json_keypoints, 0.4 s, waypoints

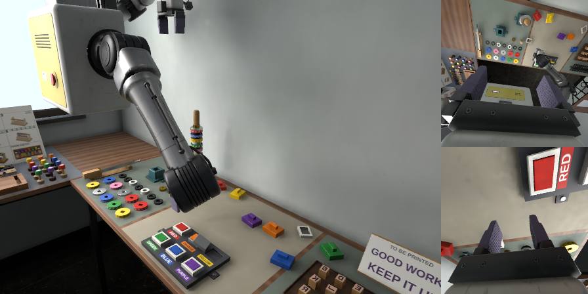R 203 -239 60, 0 0 -100, -100 2 0, 53. L 340 0 638, 0 0 -100, 0 -100 0, 94. Base. Camera -303 -949 583, 65 68 -34, 73 -69 2
{"right": {"points": [202.5, -239.2, 179.8, 239.1, -239.8, 59.9, 166.2, -238.0, 59.8]}, "left": {"points": [340.1, 0.2, 758.3, 340.1, -56.8, 638.2, 340.1, 57.2, 638.3]}, "base": [0.0, 0.0, 0.000]}

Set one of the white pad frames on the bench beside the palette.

{"right": {"points": [277.5, -150.8, 166.5, 313.8, -153.3, 46.5, 241.0, -148.4, 46.6]}, "left": {"points": [340.1, 0.2, 758.1, 340.1, -56.8, 638.1, 340.1, 57.2, 638.1]}}
